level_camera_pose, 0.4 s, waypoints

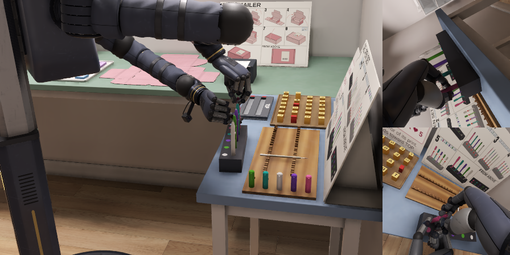R 114 483 1321, 0 100 2, 90 0 -43, 0, tips 15 39 124, 23 53 125, 6 55 125, -10 43 56, -22 42 51. L 115 548 1318, 93 26 -25, 26 0 96, 0, tips 15 -36 124, 16 -55 125, 7 -45 63, -10 -43 56, -22 -42 51. Base. Camera 615, -2 39 92, 100 5 0
R529621580500600502590500457000t500500500i500500500m500500500r500500500l500500500 L529637580593526475526500596000t500500500i500500500m500500500r500500500l500500500 B500500500

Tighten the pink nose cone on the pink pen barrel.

R528621580500600501584500446006t500498500i500504500m500504500 L528637580t502483494i503516493
